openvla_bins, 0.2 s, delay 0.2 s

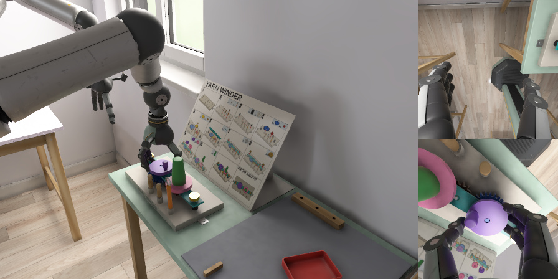R -155 80 1027, -3 88 48, -97 -13 19, 77, tips 0 -50 145, 23 33 147, 0 45 147, -23 34 147. L -376 -99 1174, 1 88 47, 51 40 -76, 126, tips 0 76 145, 23 -74 147, 0 -74 147, -23 -74 147. Base. Camera 1422, -1 -88 -47

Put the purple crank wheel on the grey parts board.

128 128 128 128 128 128 107 128 141 124 128 121 126 128 122 127 128 121 127 128 128 128 128 128 128 255 128 128 128 128 128 128 128 128 128 128 128 128 128 128 128
